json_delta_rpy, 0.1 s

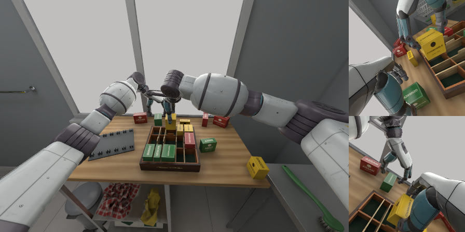R 782 45 1069, 0 0 -100, 100 2 0, 62, tips 22 16 153, 30 99 155, 6 99 155. L 916 144 1012, 1 0 -100, -11 99 0, 73, tips 22 -11 153, 30 -105 155, 5 -105 154. Base. Head 2 32. Camera 222 3 1425, 85 3 -53, 3 -100 0

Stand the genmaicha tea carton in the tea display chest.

{"right": {"position": {"x": -0.2, "y": -0.1, "z": -4.5}, "rotation": {"roll": 0.0, "pitch": -0.1, "yaw": -0.2}, "grip": 0.40}}
